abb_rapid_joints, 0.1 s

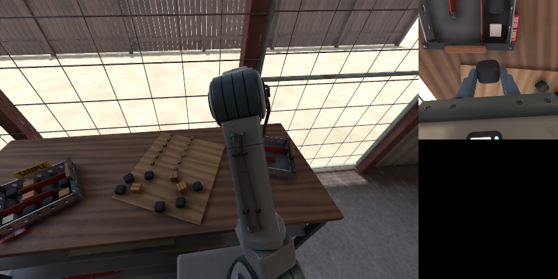R joints -17 32 -34 93 20 61 82, 589 -64 1038, -1 0 -100, -97 24 1, 40. Torso joints 547. Base. Camera 6 139 1565, 73 -10 -68, -13 -99 0
MoveAbsJ [-17.0,32.5,-33.7,92.8,19.7,61.1,81.8], vmax, fine, tool0;
g_MoveTo 40.1;
Set_torso [547.4];
Set_base [0.0,0.0,0.0];

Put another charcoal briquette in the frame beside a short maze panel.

MoveAbsJ [-10.5,36.8,-33.8,86.7,21.9,63.1,80.2], vmax, fine, tool0;
g_MoveTo 36.7;
Set_base [0.1,0.0,0.0];
